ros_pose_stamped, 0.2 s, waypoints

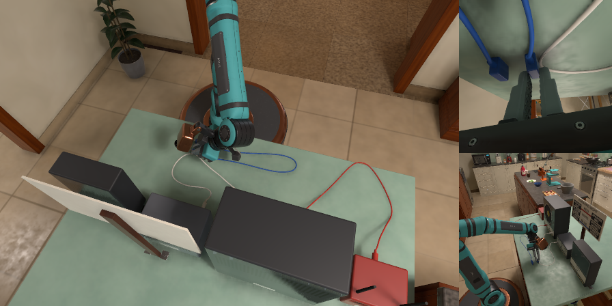R 453 31 30, 0 -67 -74, 99 11 -10, 11. Camera 903 339 881, -47 -20 -86, -31 95 -4
pose: {position: {x: 0.4534, y: 0.0307, z: 0.0302}, orientation: {x: 0.609, y: 0.706, z: -0.276, w: 0.235}}
gripper: {position: 0.0113}

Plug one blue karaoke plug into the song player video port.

pose: {position: {x: 0.4607, y: 0.0314, z: 0.0298}, orientation: {x: 0.572, y: 0.724, z: -0.349, w: 0.162}}
gripper: {position: 0.0088}
